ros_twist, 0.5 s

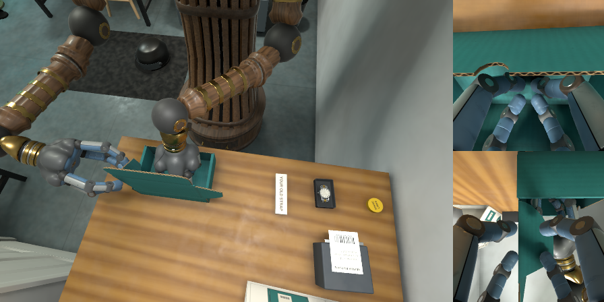R 762 -107 951, 0 88 -47, -71 33 62, 57, tips 0 -36 179, 36 0 179, 0 40 180, -36 -1 179. L 718 29 825, 28 -6 -96, -66 71 -24, 19, tips 0 18 178, 20 0 179, 0 -20 179, -20 0 179. Base. Camera 881 234 1531, -38 -10 -92, -17 98 -4

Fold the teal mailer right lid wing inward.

right_twist: {linear: {x: 0.000, y: -0.099, z: -0.001}, angular: {x: 0.00, y: 0.00, z: 0.00}}
right_gripper: {position: 0.053}
right_thumb: {thumb_x: 0.000, thumb_y: 0.000, thumb_z: 0.000}
right_index: {index_x: 0.000, index_y: 0.000, index_z: 0.000}
right_middle: {middle_x: -0.001, middle_y: -0.006, middle_z: -0.003}
right_ring: {ring_x: 0.000, ring_y: 0.000, ring_z: 0.000}
left_twist: {linear: {x: 0.000, y: -0.001, z: 0.000}, angular: {x: 0.00, y: 0.00, z: 0.00}}
left_gripper: {position: 0.034}
left_thumb: {thumb_x: 0.000, thumb_y: 0.000, thumb_z: 0.000}
left_index: {index_x: 0.000, index_y: 0.000, index_z: 0.000}
left_middle: {middle_x: 0.000, middle_y: 0.000, middle_z: 0.000}
left_ring: {ring_x: 0.000, ring_y: 0.000, ring_z: 0.000}
cmd_vel: {linear: {x: 0.000, y: 0.000}, angular: {z: 0.000}}
